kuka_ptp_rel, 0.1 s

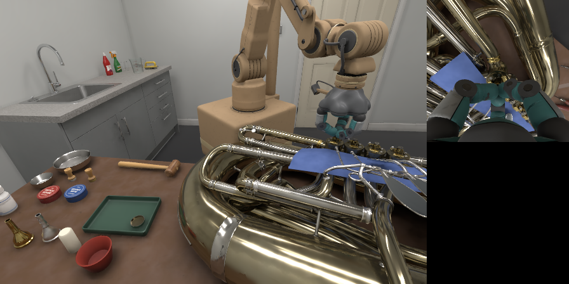R joints 12 21 132 -1 90 -59, 501 -103 243, 0 -1 -100, 69 72 -1, 1, tips 0 -10 109, 10 6 111, -10 6 111. Torso joints 128. Camera 752 -616 511, -76 43 -49, 53 85 -8

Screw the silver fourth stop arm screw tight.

PTP_REL {A1 0.30, A2 -0.05, A3 0.04, A4 0.41, A5 -0.16, A6 11.83}
GRIP(0.0)
